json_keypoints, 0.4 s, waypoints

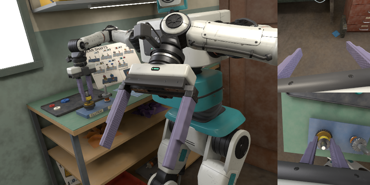R 294 -418 84, 0 0 -100, -99 -11 0, 33. L 511 319 210, 69 20 -69, 29 -96 0, 128. Base. Camera 687 615 429, -53 -78 -31, -79 59 -14
{"right": {"points": [293.9, -418.1, 204.4, 320.7, -415.7, 84.5, 267.7, -421.3, 84.4]}, "left": {"points": [427.9, 294.3, 293.7, 532.0, 247.9, 210.7, 489.5, 389.7, 210.2]}, "base": [0.0, 0.0, 0.000]}

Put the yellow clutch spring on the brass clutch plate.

{"right": {"points": [294.3, -417.6, 194.7, 318.4, -415.8, 74.7, 270.3, -421.1, 74.7]}, "left": {"points": [427.6, 294.8, 293.6, 531.8, 247.9, 211.1, 489.6, 389.7, 209.8]}, "base": [-0.6, 0.0, 0.000]}
